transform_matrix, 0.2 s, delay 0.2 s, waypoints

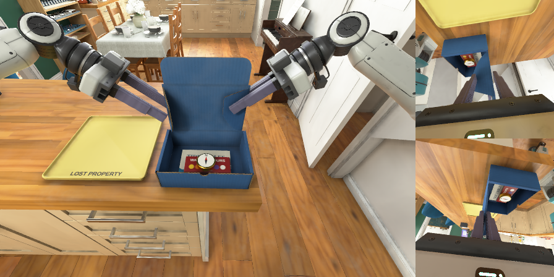R 534 -72 164, 1 76 -64, -100 0 -1, 8. L 522 115 164, -1 -77 -64, 100 -1 0, 50. Base. Head 0 45. Camera 151 0 426, 71 0 -71, 0 -100 0
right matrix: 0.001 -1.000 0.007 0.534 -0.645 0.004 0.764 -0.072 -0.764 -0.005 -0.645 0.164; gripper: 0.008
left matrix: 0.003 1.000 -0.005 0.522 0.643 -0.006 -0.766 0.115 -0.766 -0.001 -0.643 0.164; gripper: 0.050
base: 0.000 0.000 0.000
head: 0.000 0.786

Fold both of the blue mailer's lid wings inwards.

right matrix: 0.000 -1.000 0.007 0.534 -0.644 0.006 0.765 -0.072 -0.765 -0.004 -0.644 0.164; gripper: 0.000
left matrix: 0.003 1.000 -0.003 0.531 0.546 -0.004 -0.838 0.151 -0.838 0.001 -0.546 0.206
head: -0.008 0.782
